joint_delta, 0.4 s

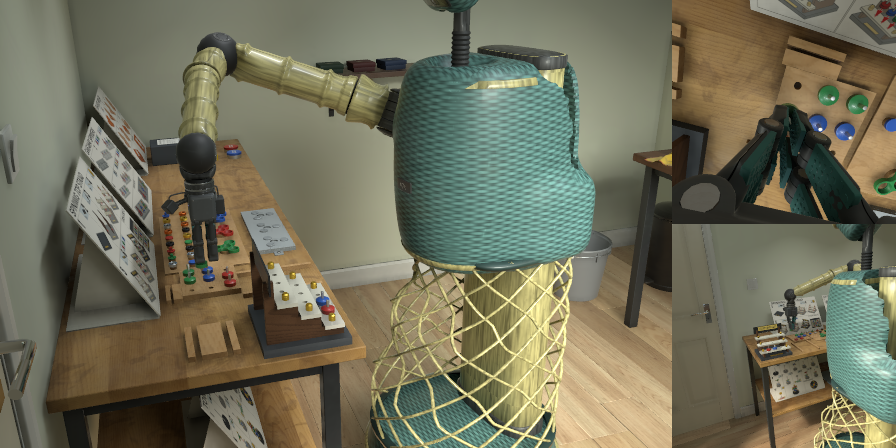R joints 114 31 63 109 -75 -71 -99, 690 -42 103, 1 1 -100, -18 -98 -1, 5. Torso joints 542. Base. Camera 1031 1366 711, -40 -84 -36, -90 44 -3

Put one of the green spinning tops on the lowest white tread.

R525476517585506510602495 B500500500
